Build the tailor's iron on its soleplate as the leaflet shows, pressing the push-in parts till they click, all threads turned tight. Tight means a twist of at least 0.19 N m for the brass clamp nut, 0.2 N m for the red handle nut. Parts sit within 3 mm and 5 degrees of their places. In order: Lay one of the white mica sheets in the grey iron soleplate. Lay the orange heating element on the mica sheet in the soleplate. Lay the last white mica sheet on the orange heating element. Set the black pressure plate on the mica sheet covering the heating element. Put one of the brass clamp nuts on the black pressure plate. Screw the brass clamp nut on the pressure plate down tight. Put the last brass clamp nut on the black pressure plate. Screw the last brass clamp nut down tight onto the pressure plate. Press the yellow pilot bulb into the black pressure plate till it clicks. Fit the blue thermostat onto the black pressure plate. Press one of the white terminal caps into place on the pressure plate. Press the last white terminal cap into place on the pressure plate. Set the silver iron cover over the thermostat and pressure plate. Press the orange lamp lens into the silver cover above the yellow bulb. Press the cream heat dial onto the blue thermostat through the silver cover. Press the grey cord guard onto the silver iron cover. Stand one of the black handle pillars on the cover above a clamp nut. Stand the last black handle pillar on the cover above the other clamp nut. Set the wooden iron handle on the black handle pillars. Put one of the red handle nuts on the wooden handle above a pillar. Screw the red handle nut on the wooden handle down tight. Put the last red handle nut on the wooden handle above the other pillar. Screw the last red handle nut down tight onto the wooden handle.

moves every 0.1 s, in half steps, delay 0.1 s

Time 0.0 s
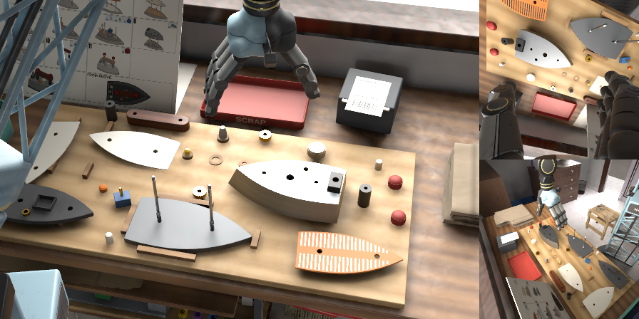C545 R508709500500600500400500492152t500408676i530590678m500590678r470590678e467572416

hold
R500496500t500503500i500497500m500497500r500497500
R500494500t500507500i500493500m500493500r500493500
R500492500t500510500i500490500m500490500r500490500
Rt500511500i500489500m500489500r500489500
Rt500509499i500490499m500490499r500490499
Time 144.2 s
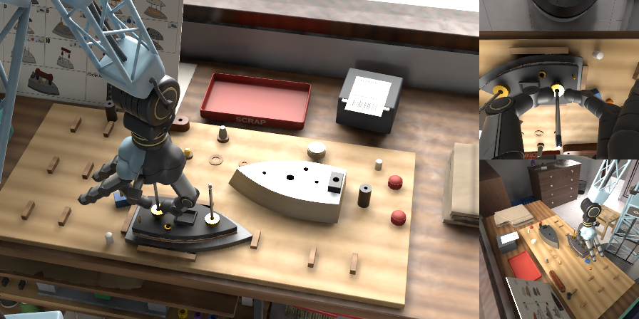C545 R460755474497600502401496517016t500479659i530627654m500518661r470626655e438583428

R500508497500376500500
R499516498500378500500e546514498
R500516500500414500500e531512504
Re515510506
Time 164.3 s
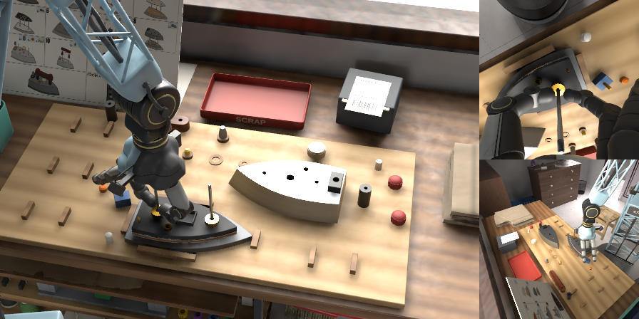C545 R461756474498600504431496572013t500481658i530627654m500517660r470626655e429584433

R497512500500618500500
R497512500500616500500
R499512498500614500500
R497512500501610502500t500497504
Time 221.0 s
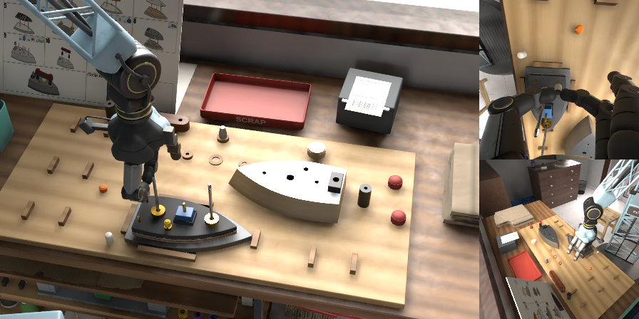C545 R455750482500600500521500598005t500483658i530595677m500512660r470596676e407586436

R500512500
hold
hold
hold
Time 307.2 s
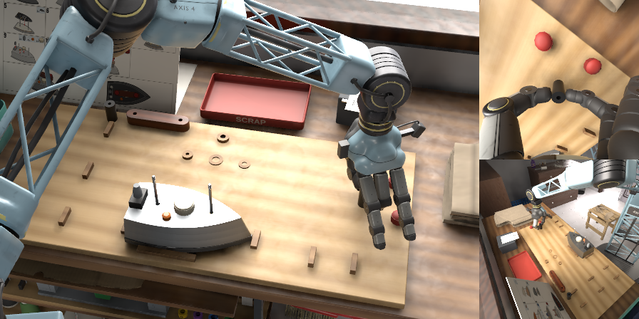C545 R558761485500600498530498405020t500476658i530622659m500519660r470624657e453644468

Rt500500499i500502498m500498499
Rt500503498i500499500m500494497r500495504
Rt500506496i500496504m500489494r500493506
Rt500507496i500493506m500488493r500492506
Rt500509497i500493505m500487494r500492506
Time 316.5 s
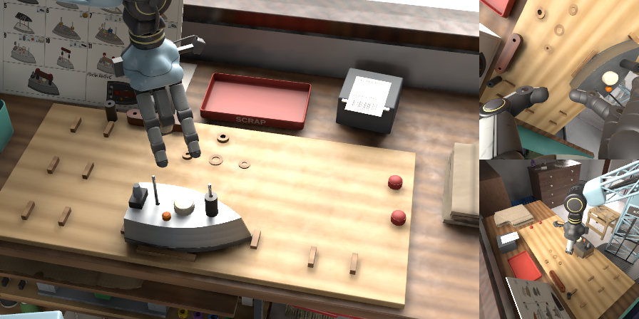C545 R458730508501600497538497408033t500470658i530624657m500527660r470624657e370614453

R434542602503494500500e483554528
R433546601503494500500e486556528
R433548601503494500500e492558529
R438548594503494500500e496558528
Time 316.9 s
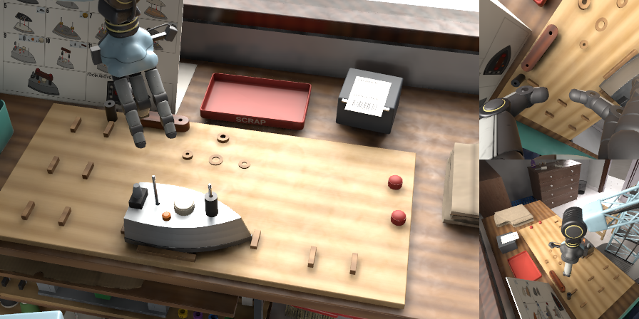C545 R445739529501600498542497409033t500470658i530624657m500527660r470624657e366625458

R446546584503494500500e499554526
R459540566e501546522
R474532545504496502500e502534516
R486522525e503520510
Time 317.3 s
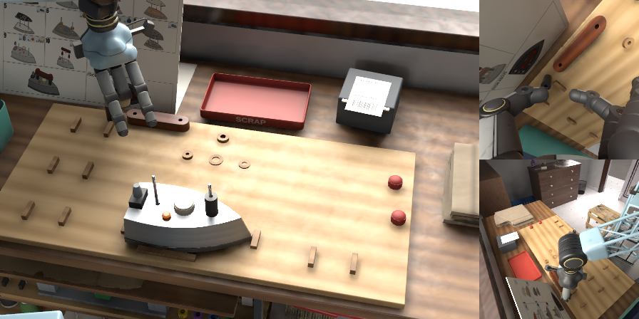C545 R433748545501600498546497411033t500470658i530624657m500527660r470624657e365636463

R496510511
hold
hold
hold
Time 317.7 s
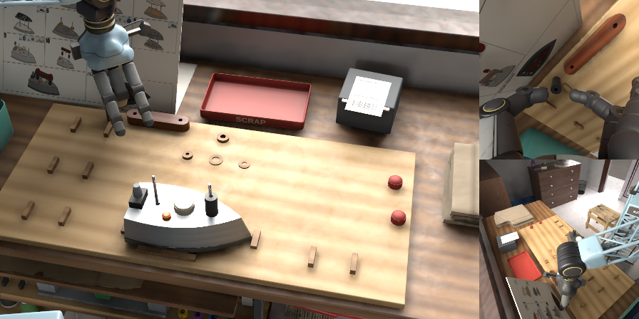C545 R431751549500600499547499412033t500470658i530624657m500527660r470624657e365639465

hold
R492506499499500498500
R486514498
R484528499
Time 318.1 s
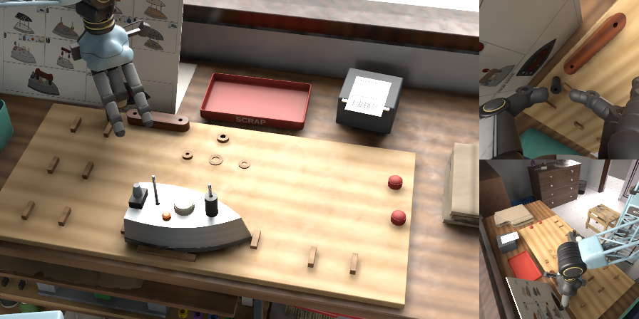C545 R430752549501600499547499412033t500470658i530624657m500527660r470624657e365639465

R493534500
R497534500
R499526498
R499520498
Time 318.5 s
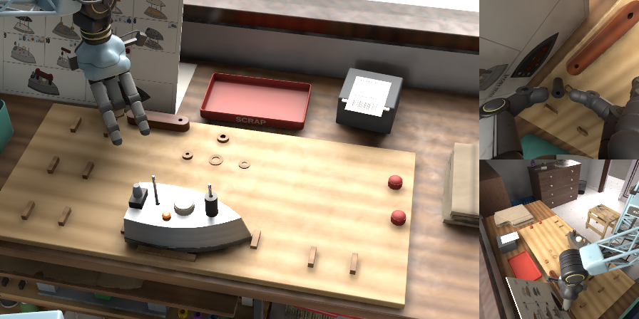C545 R429758549501600499547498412033t500470658i530624657m500527660r470624657e364642465

R502514499
R500508500
hold
hold
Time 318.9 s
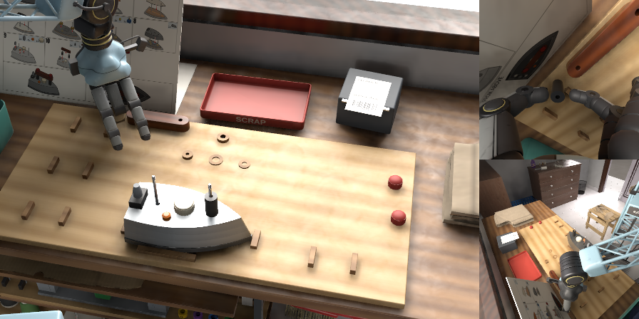C545 R429760549501600499547498412033t500470658i530624657m500527660r470624657e364644466

hold
Rt500503500m500497500
R503498500t500505500m500495500
Rm500495500
Rt500504500m500495500
Rm500495500
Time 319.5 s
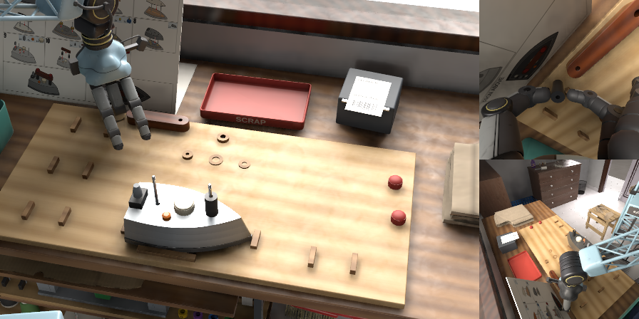C545 R429760549501600499547498412025t500474658i530624657m500523660r470624657e364644466

Rt500503500m500495500
Rt500503500m500495500
Rt500499500m500499500
Rt500502498i500498502m500495497r500497503
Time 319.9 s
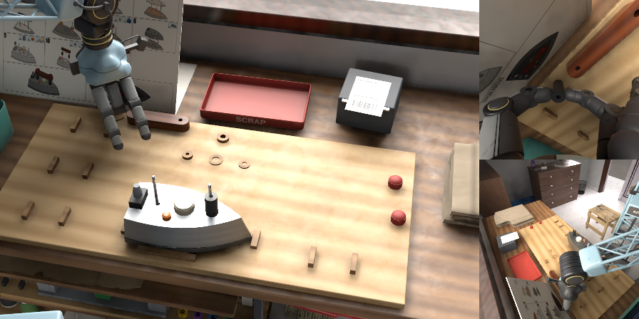C545 R429760549501600499547498412019t500476658i530624657m500519661r470624657e364644466

Rt500505496i500493506m500490494r500493506
Rt500508496m500487493r500493506
R500500500t500507497i500492506m500489494r500492506
Rt500508498i500492506m500488495r500492506
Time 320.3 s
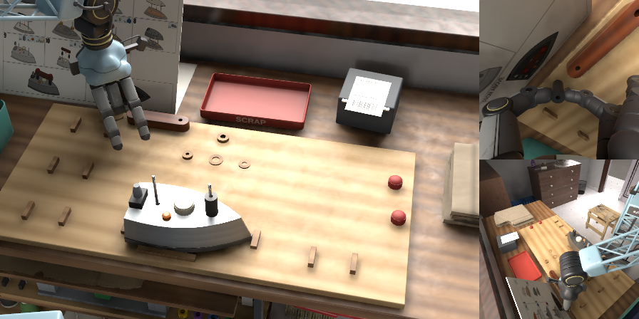C545 R429760549501600499547498412016t500477657i530618662m500517659r470618662e364644466

Rt500508497i500492506r500492506
R500498500i500492505r500492505
R500492500i500492505m500487494r500492505
R500482500i500492505r500492505
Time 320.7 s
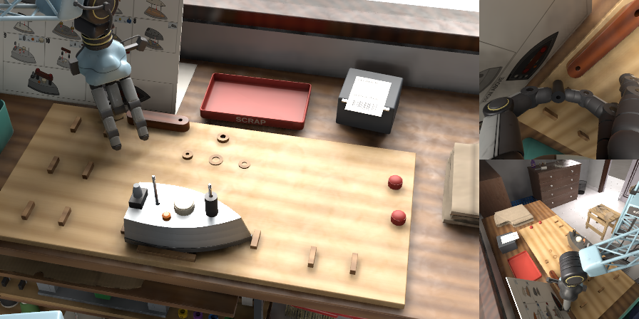C545 R429760549501600499547498412016t500478657i530609669m500517660r470609669e364644466

R500474500i500492505r500492505
R500466500i500492505r500492505e495488494
R502452499
R502436493499502498500
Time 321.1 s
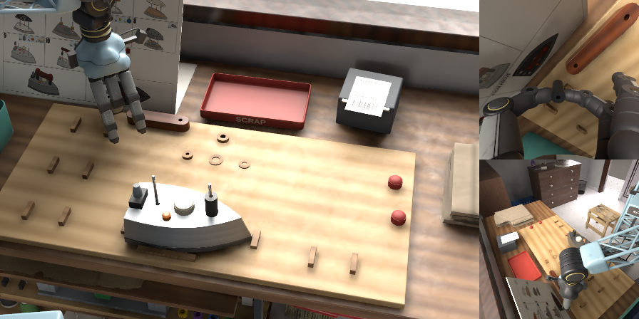C545 R429755549501600499547498412016t500478657i530600674m500517660r470600675e364641465

R511426474500508500500i500499500r500499500
R519426453500514500500
R529430425498520501500e485440464
R538434404498524501500i500498500r500499500e481440459
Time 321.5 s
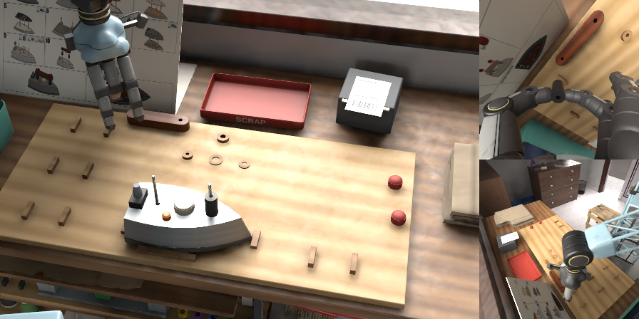C545 R432741542501600499541499409016t500478657i530598675m500517660r470597675e363632461

R544444389498528501500i500497501r500498501
R546450385499530498500
R548458384497532500500e490448460
R549462383497532500500e492454463
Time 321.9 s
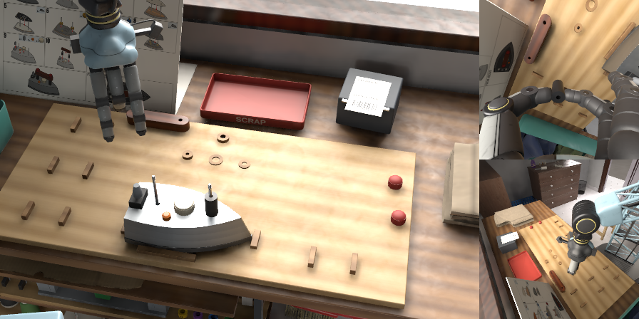C545 R440730521500600499522499403016t500478657i530595676m500517660r470596676e360619452

R550466380497532500500e496456465
R550466380497532500500e499458466
R547470379497532500500e501462469
R548474384497530500500e504468475
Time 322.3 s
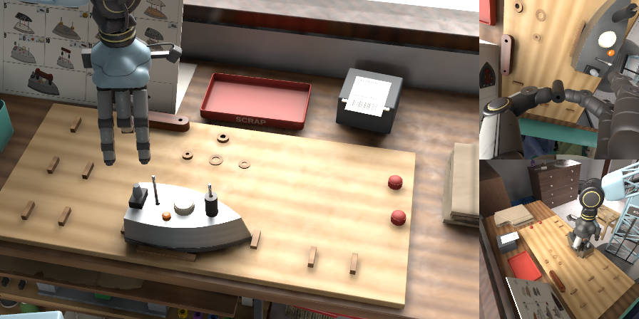C545 R450723497500600499500499400016t500478657i530595676m500517660r470596676e359609444

R543478395497528500500e506472481
R538484408497524500500e508480487
R528490434497518500500e506488491
R520496457499510498500e503496498
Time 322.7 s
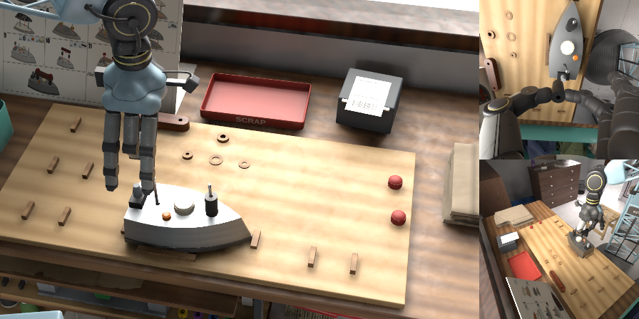C545 R458719477499600499482499402016t500478657i530595676m500517660r470596676e360602439

R510500480499504498500
hold
R500500500497502500500
hold
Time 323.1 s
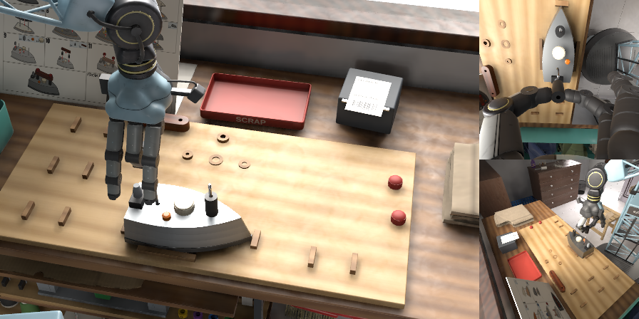C545 R460719473499600499479499402016t500478657i530595676m500517660r470596676e361601438

R500500500
hold
R502504499
R502514499
R503526500
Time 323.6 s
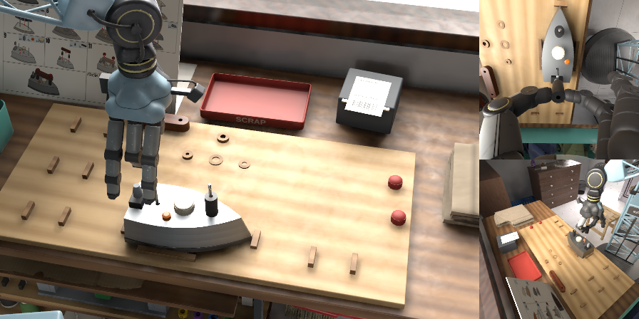C545 R460719473500600498478498402016t500478657i530595676m500517660r470596676e361602439

R503536500498498501500
R502538499
R502530499
R502518499
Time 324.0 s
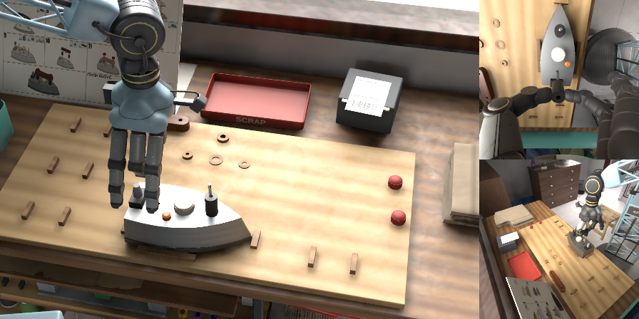C545 R460725473499600497479497402016t500478657i530595676m500517660r470596676e363605442

R500512500
hold
hold
R500500500
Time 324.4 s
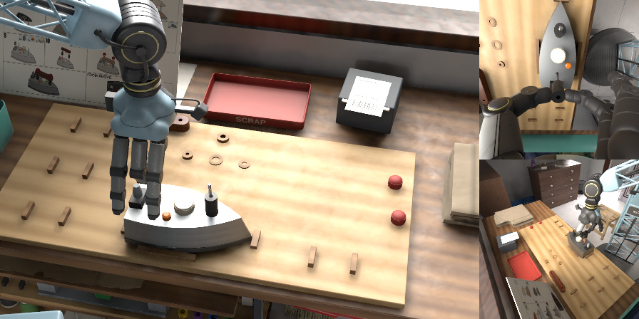C545 R460728473499600497479497402016t500478657i530595676m500517660r470596676e363606444

hold
hold
R500516500
R500534500
R500558500e505530526
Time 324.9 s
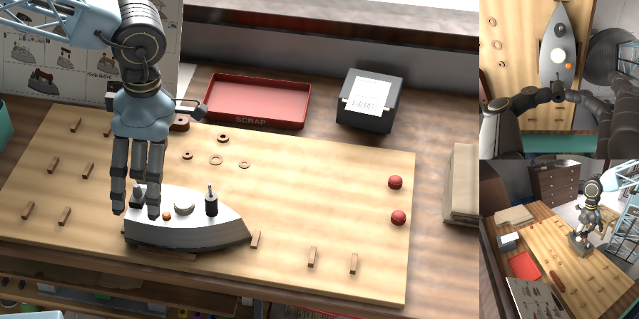C545 R460729473499600497479497402016t500478657i530595676m500517660r470596676e364606444

R500568500e507536532
R500564500
R500550500
R502532499
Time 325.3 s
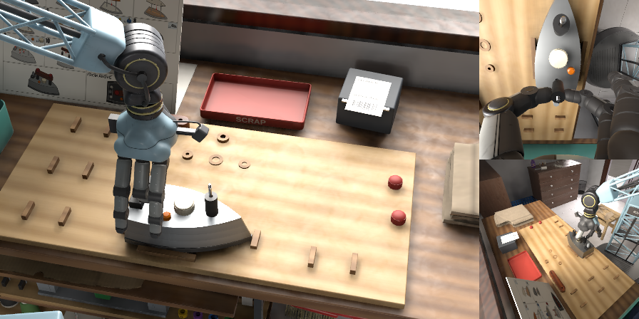C545 R460742473499600497479497402016t500478657i530595676m500517660r470596676e365612450

R502518499
hold
hold
hold
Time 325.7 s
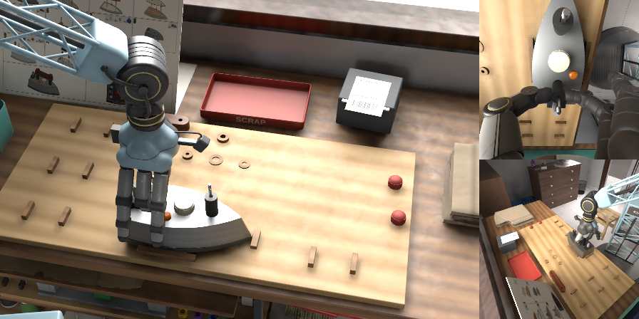C545 R460746473499600497479497402016t500478657i530595676m500517660r470596676e366614452

Rt500505498m500490495r500499500
Rt500502499m500496498
Rt500499500m500500501r500501500
Rm500501500r500501500
R500502500t500499500
Rt500499500m500501500
Rt500497500m500503500
Rt500492501i500510495m500509500r500509495
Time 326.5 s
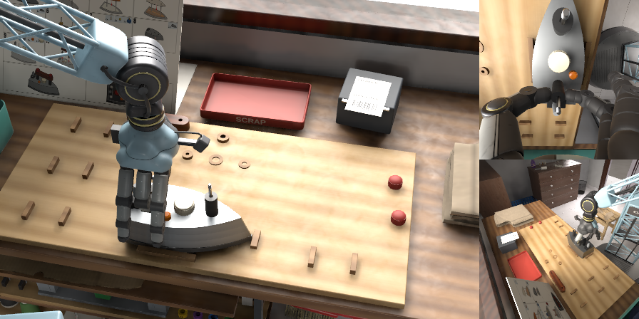C545 R460746473499600497479497402020t500476657i530595676m500519660r470596676e366614452

Rt500488501i500517491m500513500r500516491
Rt500488502i500520488m500513500r500521487
Rt500489506i500516489m500512504r500519487
Rt500489511i500514490m500511509
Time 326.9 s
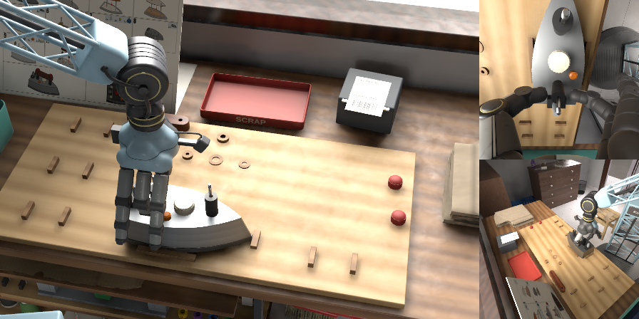C545 R460746473499600497479497402040t500466658i530609669m500530660r470610669e367614452

Rt500490514i500510492m500508512r500508493
Rt500490513m500507512
Rt500490508i500502498m500511509r500503497
Rt500489504i500505496m500512506r500505496
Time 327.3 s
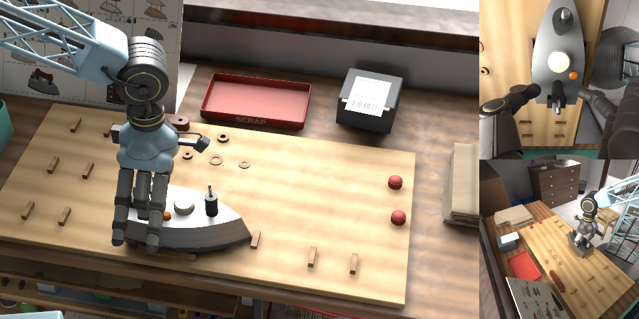C545 R460746473499600497479497402066t500454672i530621660m500542672r470621660e367614452

Rt500489501i500505496m500513503
Rt500489500m500512501r500504497
Rt500488499m500512500r500501499
Rt500488500m500512500
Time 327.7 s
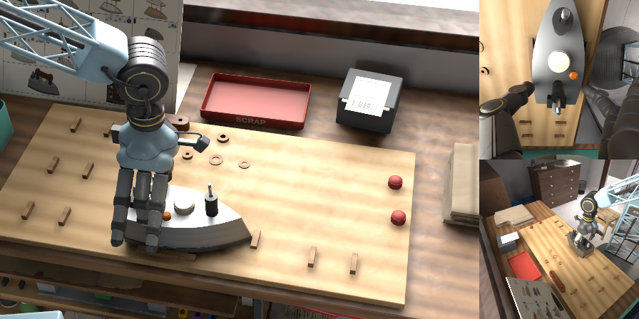C545 R460746473499600497479497402094t500440676i530625657m500557678r470625657e367614452

Rt500487500m500512500
Rt500485500m500511500
Rt500487500m500511500r500502498
Rt500487500m500511500
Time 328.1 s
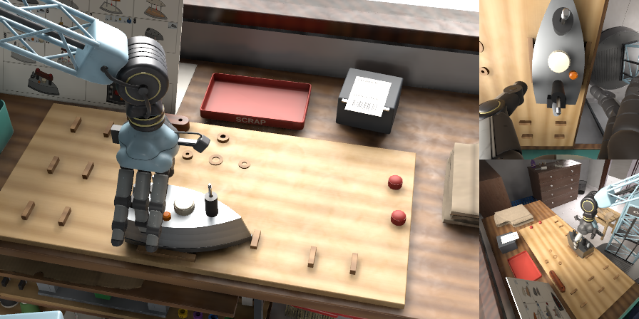C545 R460746473499600497479497402122t500426676i530623658m500571678r470623659e367614452

Rt500490500m500512500
hold
Rt500496500m500505500
hold
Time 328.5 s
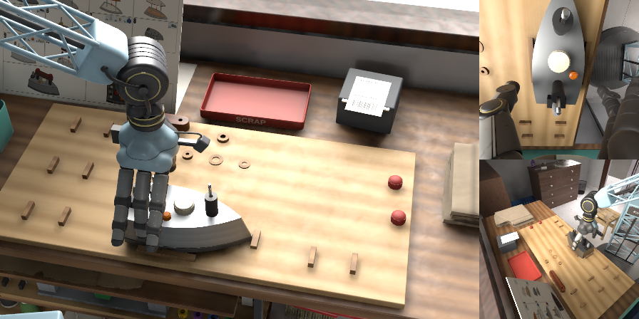C545 R460746473499600497479497402149t500413676i530623658m500586678r470623659e367614452

hold
hold
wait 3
R500498500
R500496500
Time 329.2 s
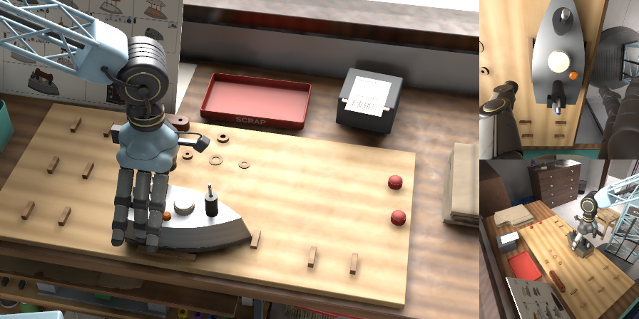C545 R460746473499600497479497402152t500411676i530623658m500587678r470623659e367614452

R500488500
R500478500
R500464500
R500452500e486480478
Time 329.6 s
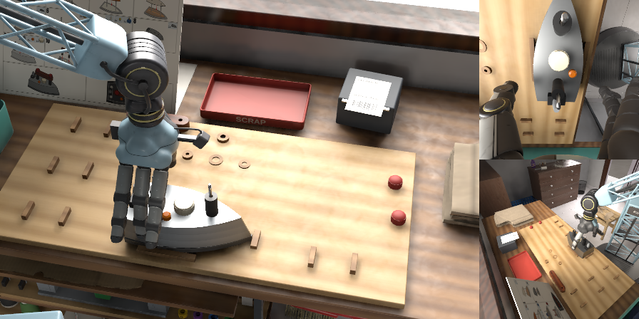C545 R460743473499600497479497402152t500411676i530623658m500587678r470623659e366613451

R501440502500496500500
R499434506500490500500
R499446516500470500500
R498464527500448500500
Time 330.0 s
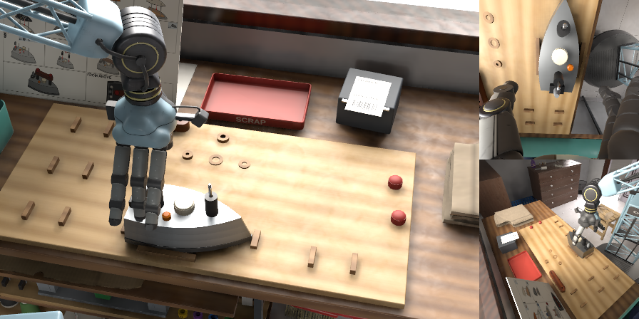C545 R460731473499600498484498401152t500411676i530623658m500587678r470623659e364607445

R496482541500424500500e518472484
R496492551500408500500
R495500554500398500500
R497506555500394500500
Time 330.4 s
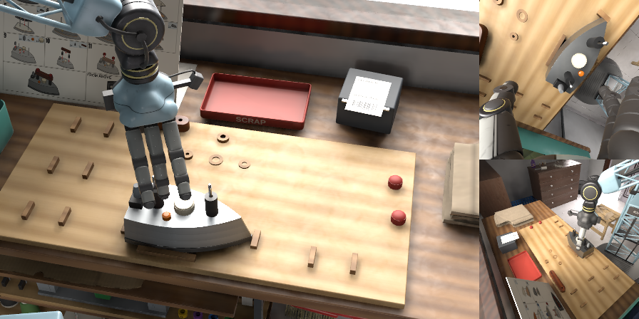C545 R460728482501600497538497407152t500411676i530623658m500587678r470623659e368601441

R497508555502394499500e542476496
R495512556503394500500e542480499
R493514558503396500500
R495516556501396502500
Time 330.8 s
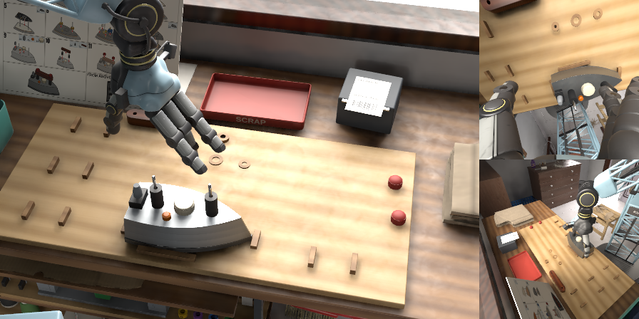C545 R459730493502600499591497458152t500411676i530623658m500587678r470623659e376596441

R497516555500396500500
R497518555502394499500e552492509
R495520556503394500500e550496510
R494520555501396502500e552500513
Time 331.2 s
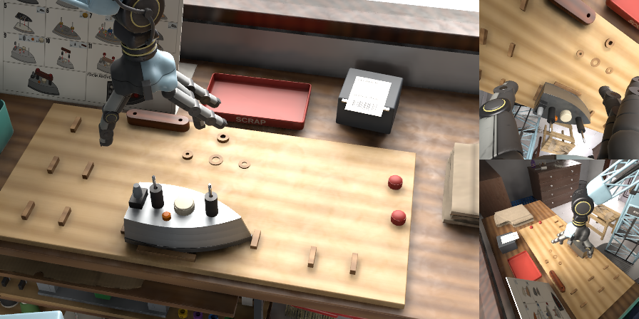C545 R458733505503600501595497530152t500411676i530623658m500587678r470623659e387594442

R497522555501396502500e555504516
R497522555501396502500
R495524556501394502500
R495524556501394502500
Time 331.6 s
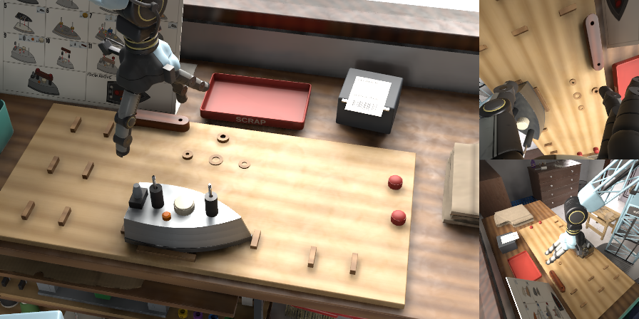C545 R457738516501600502550498586152t500411676i530623658m500587678r470623659e397595446

R495526554501396502500
R495526554501396502500e551522521
R495526556503396500500e548526524
R495528556503396500500e550530523
